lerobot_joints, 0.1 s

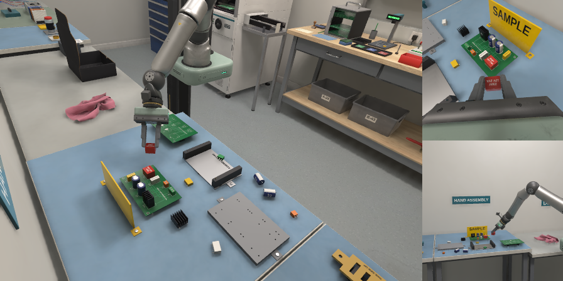R joints 31 53 -31 93 -69 -28 -105, 508 -536 934, 56 -42 -72, -61 -79 -1, 32. Torso joints 580. Base. Camera 1166 -855 1485, -60 54 -59, 63 78 7
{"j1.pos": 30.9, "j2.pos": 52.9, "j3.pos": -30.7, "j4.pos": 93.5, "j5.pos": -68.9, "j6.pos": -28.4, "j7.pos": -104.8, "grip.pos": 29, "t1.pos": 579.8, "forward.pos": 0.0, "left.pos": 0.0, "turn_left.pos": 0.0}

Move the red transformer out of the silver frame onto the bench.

{"j1.pos": 35.0, "j2.pos": 57.5, "j3.pos": -30.8, "j4.pos": 90.6, "j5.pos": -66.7, "j6.pos": -36.0, "j7.pos": -112.6, "grip.pos": 0, "t1.pos": 580.0, "forward.pos": 0.0, "left.pos": 0.0, "turn_left.pos": 0.0}
